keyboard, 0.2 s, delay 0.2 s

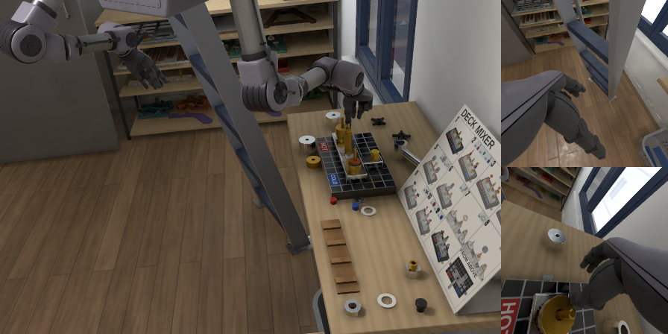R 252 776 1380, 0 100 -1, 44 1 90, 48, tips 19 17 124, 23 80 125, 5 81 125, -11 40 66, -27 38 59. L -362 648 1504, 48 84 -25, 8 -33 -94, 96, tips 15 12 123, 26 -105 124, 5 -106 125, -16 -106 122, -40 -102 103. Base. Camera 867, -5 56 83, 100 10 0

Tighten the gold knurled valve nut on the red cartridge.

R> a22 s21 q23 z3 thumb 0 -2 0
